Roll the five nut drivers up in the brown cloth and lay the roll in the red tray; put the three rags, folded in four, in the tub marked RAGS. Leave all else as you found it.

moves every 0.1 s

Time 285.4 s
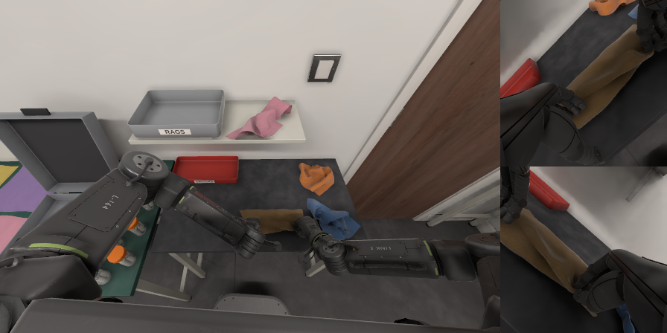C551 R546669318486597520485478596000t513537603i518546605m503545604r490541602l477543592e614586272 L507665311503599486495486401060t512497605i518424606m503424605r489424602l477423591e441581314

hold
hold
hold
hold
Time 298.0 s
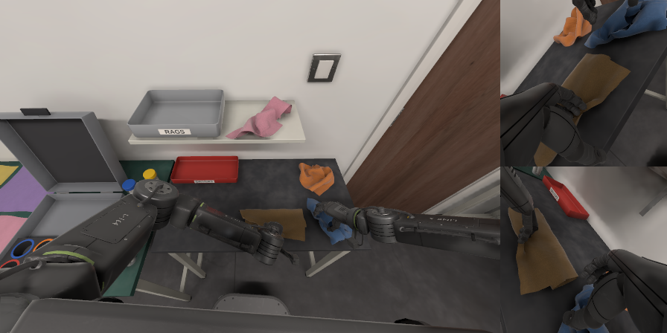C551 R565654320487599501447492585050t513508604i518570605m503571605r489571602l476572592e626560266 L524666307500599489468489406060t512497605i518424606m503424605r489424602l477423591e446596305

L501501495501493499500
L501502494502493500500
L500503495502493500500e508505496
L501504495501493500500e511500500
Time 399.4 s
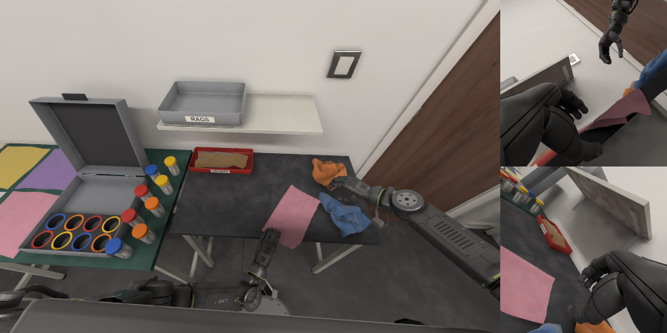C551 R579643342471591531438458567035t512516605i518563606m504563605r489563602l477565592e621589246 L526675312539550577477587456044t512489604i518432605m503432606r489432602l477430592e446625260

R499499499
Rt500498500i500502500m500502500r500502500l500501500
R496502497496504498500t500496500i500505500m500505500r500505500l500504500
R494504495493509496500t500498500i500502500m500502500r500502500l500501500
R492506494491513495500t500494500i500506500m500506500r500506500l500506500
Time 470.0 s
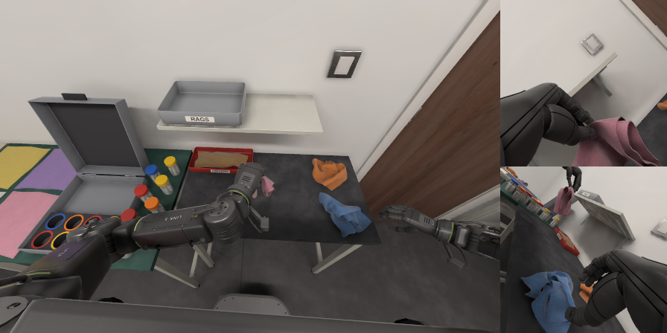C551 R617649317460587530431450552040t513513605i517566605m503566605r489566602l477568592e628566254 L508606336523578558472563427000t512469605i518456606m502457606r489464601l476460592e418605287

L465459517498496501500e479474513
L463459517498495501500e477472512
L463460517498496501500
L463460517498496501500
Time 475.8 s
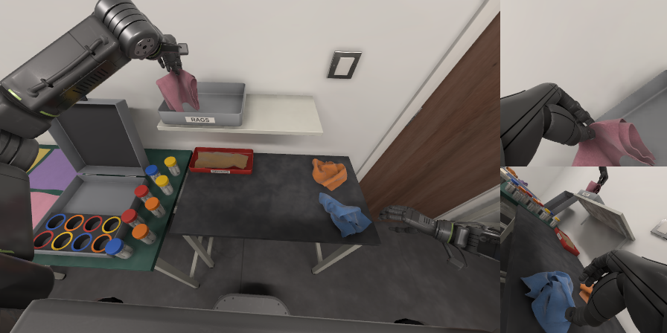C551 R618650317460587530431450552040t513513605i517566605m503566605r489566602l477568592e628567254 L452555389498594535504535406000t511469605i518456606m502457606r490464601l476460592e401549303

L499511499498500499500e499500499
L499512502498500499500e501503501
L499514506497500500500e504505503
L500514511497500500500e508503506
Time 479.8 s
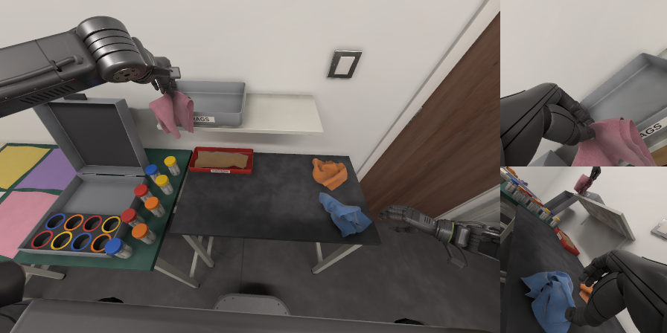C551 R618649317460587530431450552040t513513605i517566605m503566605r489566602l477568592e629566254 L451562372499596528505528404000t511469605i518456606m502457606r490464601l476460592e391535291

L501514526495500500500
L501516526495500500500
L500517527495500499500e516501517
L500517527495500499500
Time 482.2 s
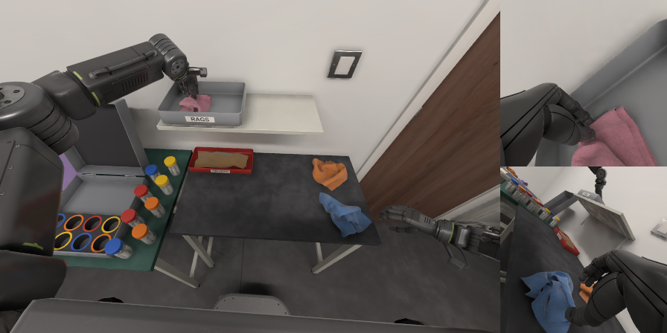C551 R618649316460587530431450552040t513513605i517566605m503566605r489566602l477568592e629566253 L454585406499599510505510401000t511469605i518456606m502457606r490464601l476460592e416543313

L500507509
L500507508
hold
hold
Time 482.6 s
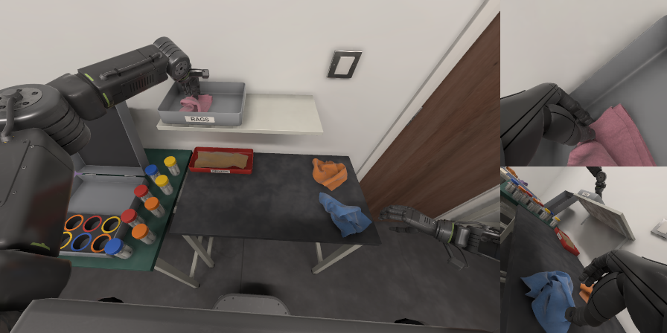C551 R618649316460587530431450552040t513513605i517566605m503566605r489566602l477568592e628566253 L454587409499599510505510401000t511469605i518456606m502457606r490464601l476460592e419545314

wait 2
Lt504476489i499513494m502507496r500499500l500499500
L498499499t503484494i499508497m502504497r500496501l500497500
L498498499t501499498i499496499m501495499r499488502l499490500
L499497499t501499499i497496500m500499499r500492501l500493500
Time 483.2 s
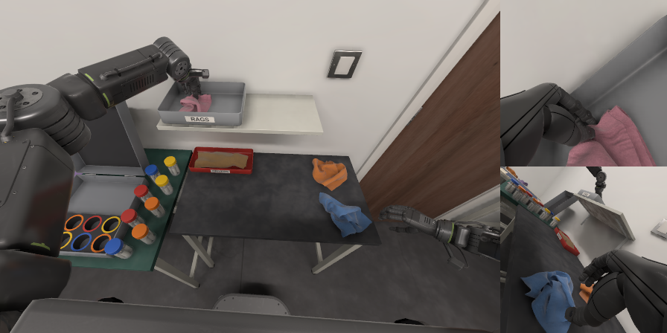C551 R618649316460587530431450552040t513513605i517566605m503566605r489566602l477568592e628566253 L454587409499599510505510401000t512468605i520456606m504455606r489460602l476457592e419545314

L499497499t501505499i498492499m500493499r500492500l500489500
L499497499t501503500i498495499m500496499r500495500l501496500
L499497498t501508500i498491499m500492500r500492500l500494500
L499496498t500504500i500496500m500497500r500494500
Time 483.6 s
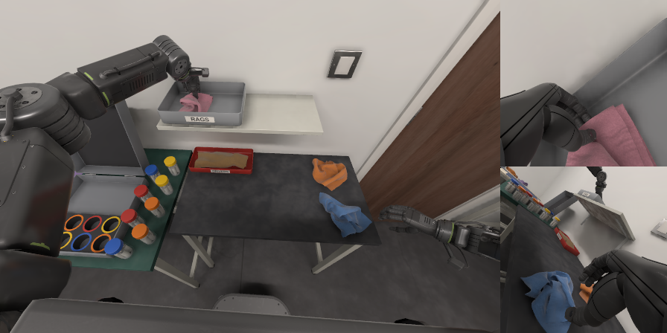C551 R618649316460587530431450552040t513513605i517566605m503566605r489566602l477568592e629566253 L454586409499599510505510401009t513471604i517450605m504450605r489452602l477448592e419544314

L499494498t500508501i501493501m500493501r500491500l500493500
L499490498t500510500i501491501m500491500r500490500l500491500
L499483498r500491500l500491500
L498477496t500505500
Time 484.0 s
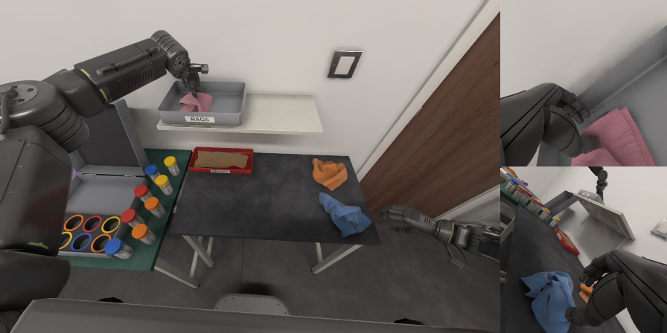C551 R618649316460587530431450552040t513513605i517566605m503566605r489566602l477568592e629566253 L455583409499599511505511401030t513482604i518439605m503439605r489439602l477438592e419543314

L498471494
L498467492
L498466489
L498467487e495482494
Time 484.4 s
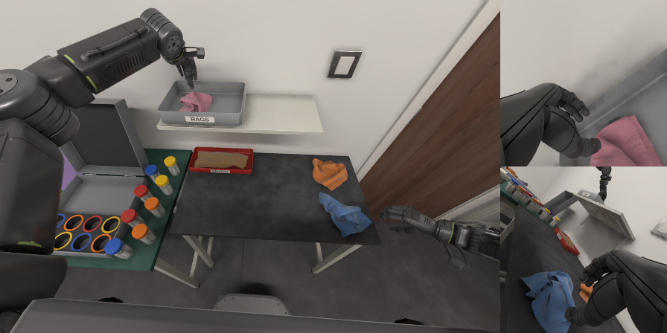C551 R618649316460587530431450552040t513513605i517566605m503566605r489566602l477568592e629566253 L454572407499599511505511401034t513484605i518437605m503438605r489437602l477436592e418539313

L499477490e497486495
L498488494e500494499
hold
hold
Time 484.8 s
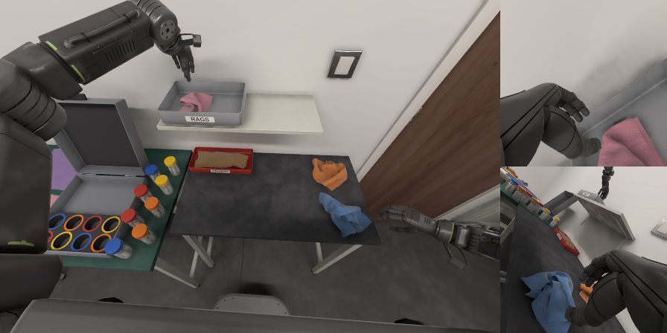C551 R618649316460587530431450552040t513513605i517566605m503566605r489566602l477568592e629566253 L454566405499599511505511401034t513484605i518437605m503438605r489437602l477436592e417535312

hold
L499501496500507500500i500501500
L499501494500515500500t500499500r500501500l500501500
L498501492500520500500m500501500
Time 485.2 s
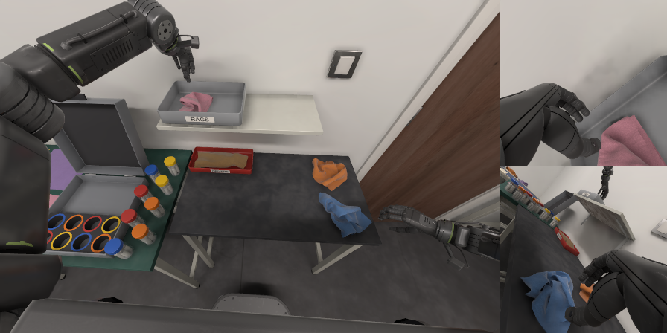C551 R618649316460587530431450552040t513513605i517566605m503566605r489566602l477568592e628566253 L454567404500599510497510401033t513484605i518438605m503438605r489437602l477436592e415536311

L498501492500521500500t500498500i500502500m500502500r500502500
L499502492500521500500t500495499i500503500m500501500l500501500
L499502492500521500500t500498500i500502500m500502500r500502500
L499502492500521500500t500495499i500502499m500501500l500501500
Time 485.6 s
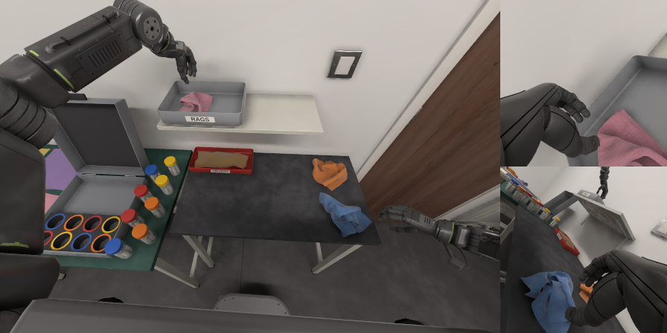C551 R618649316460587530431450552040t513513605i517566605m503566605r489566602l477568592e629566253 L454567402502599510471510405028t513480604i518440605m503439605r489439602l477437592e411539310

L498502492499521500500t500500501i500501500m500502500
L498502492499521500500t500498500i500502500m500501500l500502500
L499502493499521500500t500501500i500500501m500501500r500501500
L499502493500521500500e503504502
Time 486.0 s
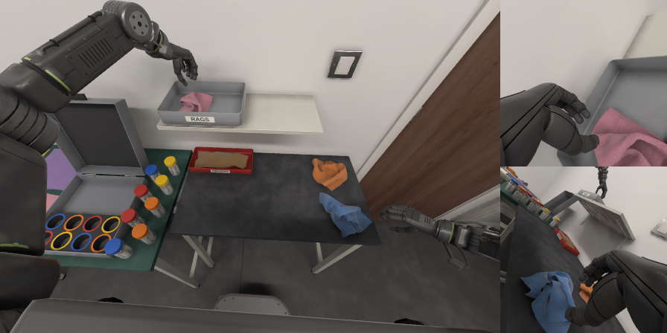C551 R618649316460587530431450552040t513513605i517566605m503566605r489566602l477568592e629566253 L454568399504600508447509416025t513479604i518442605m503441605r489440602l477439592e410542309

L499502492500521500500i500501500m500501500r500502500l500502500
L499502492500521500500
L499502492499521500500t500499500m500502500
L499502492499521500500t500496499i500503499m500501500
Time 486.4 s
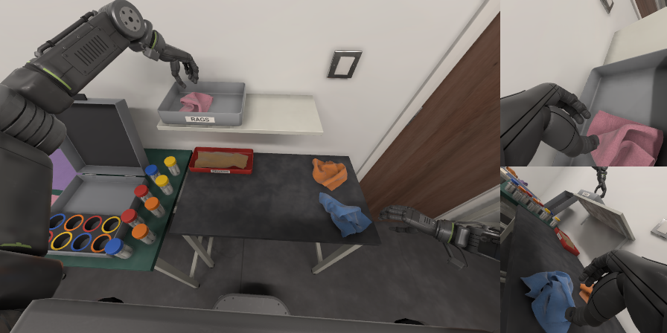C551 R618649316460587530431450552040t513513605i517566605m503566605r489566602l477568592e629566253 L454569397506600507427509432024t513480604i518443605m503442605r489442602l477440592e412543310

L499502492499521500500t500499500i500501500m500501500r500501500l500501500
L499502492500521501500t500498500i500502500
L499501492500521501500t501492498i500504499m500502499r500502500l500502500
L500502492499521501500t500501500i500501500m500500501e523493510
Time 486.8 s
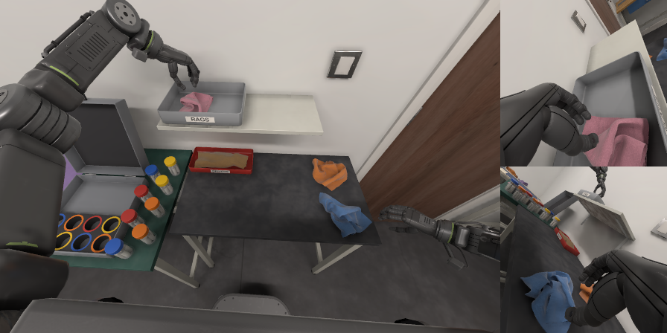C551 R618649316460587530431450552040t513513605i517566605m503566605r489566602l477568592e629566253 L454570394506600504412508454019t513476604i518445605m503443605r489443602l477441592e416544313

L500502492499520500500t500495499i500503499m500502500e524486510
L499500494500514500500t499503502i500498501m500501501e518487507
Lt500498500i500501500m500501500
Lt500503501i500498501
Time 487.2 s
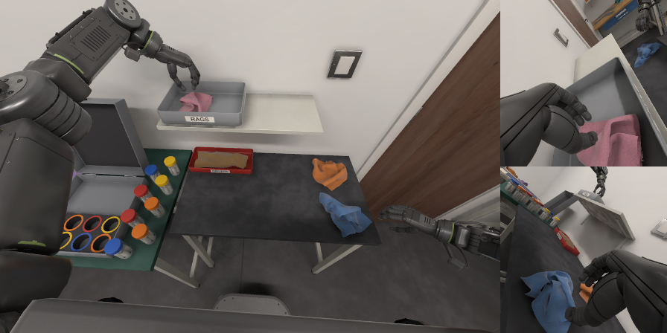C551 R618649316460587530431450552040t513513605i517566605m503566605r489566602l477568592e628566253 L455570393507600503405507471017t513475604i518446605m503444605r489444602l477442592e422540315

hold
Li500498500
hold
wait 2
L499500497
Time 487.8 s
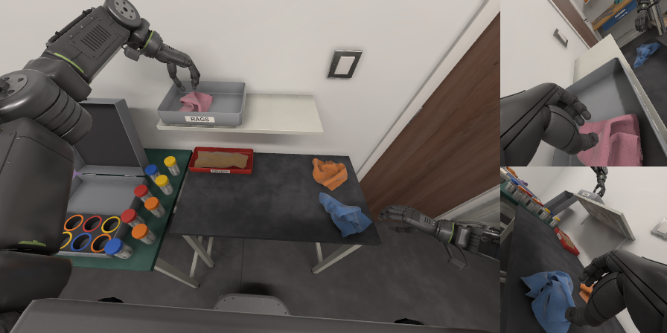C551 R618649316460587530431450552040t513513605i517566605m503566605r489566602l477568592e629566253 L455570393507600503404507471019t513477604i518444605m503445605r489444602l477442592e422540315

hold
hold
hold
hold
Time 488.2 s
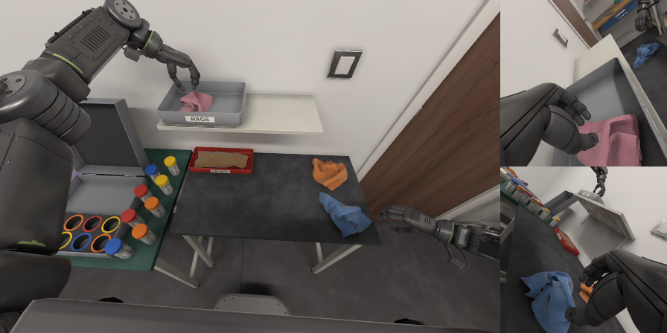C551 R618649316460587530431450552040t513513605i517566605m503566605r489566602l477568592e629566253 L454570393507600503405507471019t513477604i518444605m503445605r489444602l477442592e421540315

L507505492498500505500t500501500i500499500m500499500r500499500l500499500
L515511486497500510500t500502500i500498500m500498500r500498500l500498500e496494498
L519515483496500513500t500502500e498490498
L518516484496500514500t500503500i500498500m500498500r500498500l500498500e504491501
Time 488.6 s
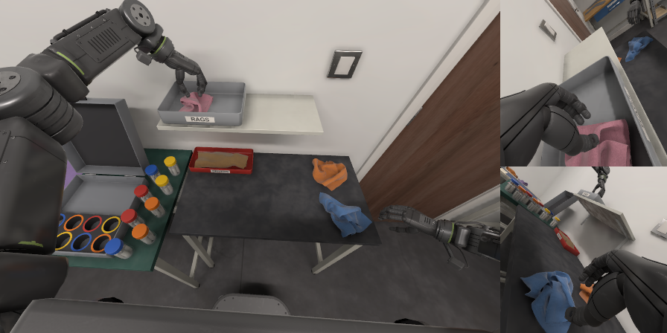C551 R618649316460587530431450552040t513513605i517566605m503566605r489566602l477568592e629566253 L459575389495600499404495471023t513478604i518442605m503443605r489442602l477441592e420539314

L514515488496500514500t500502500r500498500e511492503
L510515492496500513500m500499500e516493505
L505514496497500509500
L501514497
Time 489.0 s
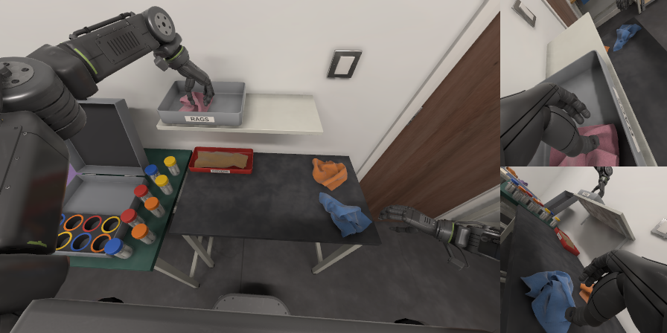C551 R617649316460587530431450552040t513513605i517566605m503566605r489566602l477568592e628566253 L462580386480598494406480472025t513480604i518442605m503442605r489441602l477440592e423536315

L499513498
L498513498
L499513498
L499512498t500497500i500502500m500503500r500502500l500502500
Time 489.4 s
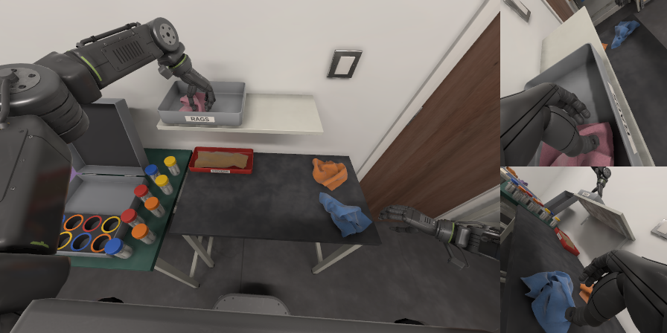C551 R618649316460587530431450552040t513513605i517566605m503566605r489566602l477568592e629566253 L462584386480598494406479472025t513480604i518441605m503442605r489441602l477440592e423538315

L498508498i500501500m500501500r500504500l500503500
L496503498t501491498i500504499m500503499r500506500l500506500
L495500497t500496500i500504500m500504500r500503500l500504500
L494499497t500497500i500505500m500505500r500505500l500506500
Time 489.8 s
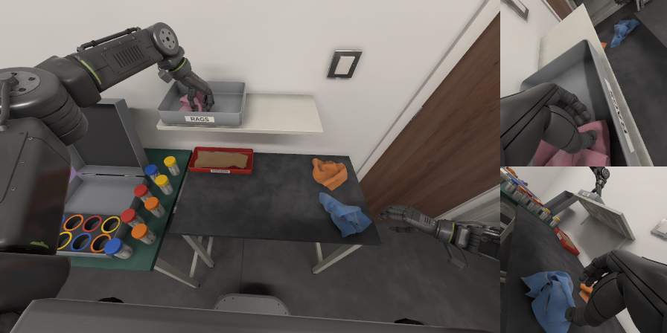C551 R618649316460587530431450552040t513513605i517566605m503566605r489566602l477568592e629566253 L462586386480598494406479472015t513473604i518446605m503446605r489446602l477445592e422539315

L494498497i500503501m500504500r500505500l500505500
L494499497t500498500i500504500m500505500l500506500
L495499497t500497500i500505500m500505500r500505500l500506500
L495499498i500505500m500505500r500505500l500506500
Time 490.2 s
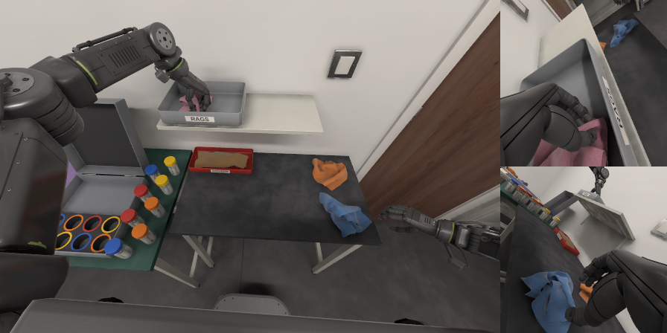C551 R618649316460587530431450552040t513513605i517566605m503566605r489566602l477568592e629566253 L460586385480598494406479472009t513472604i518450605m503451605r489451602l477451592e420539314

Lt500497500i500505500m500505500r500505500l500506499
Lt500496500i500505500m500505500r500505500l500506499
L499500498i500506500m500505500r500505500l500505500
Lt500495500i500507499m500506500r500505500
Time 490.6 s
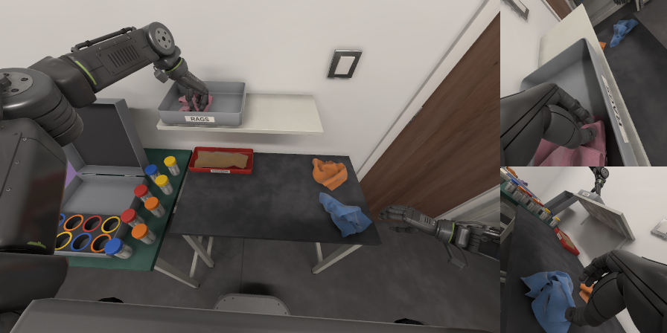C551 R618649316460587530431450552040t513513605i517566605m503566605r489566602l477568592e629566253 L460586385480598494406479472001t513470605i518455606m503457606r489458602l477459592e420539314

Lt500495500i500507498m500506500r500505500
Lt499494500i499506498m500505499
Lt500494498m500503498
Lt501484494i498509496m501506496
Lt502476490i498514494m501509496
